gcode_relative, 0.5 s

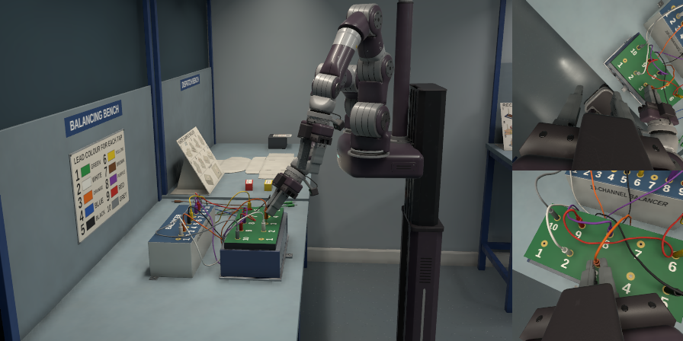R 369 269 153, 56 30 -77, 49 -87 1, 10. L 246 445 338, 21 14 -97, 58 -82 1, 50. Base. Camera 216 1915 696, 11 -96 -24, -99 -11 -2

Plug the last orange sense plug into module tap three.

T1 G91 G1 X2.4 Y1.0 Z-7.3 A-0.1 B0.0 C-0.1 S0.1
T2 G91 G1 X-0.4 Y-0.2 Z0.2
